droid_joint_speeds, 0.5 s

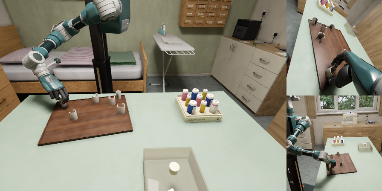R joints -66 -4 73 102 98 -62 -72, -87 -485 49, 0 0 -100, 96 -28 0, 37, tips 15 21 124, 24 73 125, 6 73 125, -10 40 66, -21 39 60. Torso joints 763. Base. Camera 473 -997 487, -19 82 -54, 97 24 3

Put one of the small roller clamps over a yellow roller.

[-0.01, 0.01, -0.03, -0.01, 0.01, 0.03, -0.01, 0.74, 0.000, 0.015, 0.000, 0.000, -0.018, 0.000, 0.000, -0.017, 0.000, 0.000, 0.000, 0.000, 0.000, 0.000, 0.000, -0.001, 0.000, 0.000, 0.000]
